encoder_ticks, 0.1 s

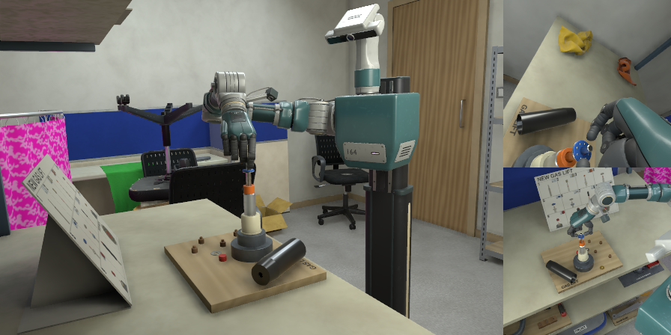R joints 101 46 -86 104 98 -63 5, 533 -43 224, 0 1 -100, 57 82 1, 14, tips 17 26 107, 18 65 108, 6 45 64, -10 42 57, -22 41 52. Torso joints 658. Camera 1146 587 384, -70 -70 -17, -70 71 -5
3201,2574,1074,3236,3161,1336,2103,14,17,26,107,18,65,108,6,45,64,-10,42,57,-22,41,52,658

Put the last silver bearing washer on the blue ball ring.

3215,2574,1086,3221,3175,1315,2103,19,16,23,107,17,71,108,6,44,69,-10,41,61,-22,41,54,658
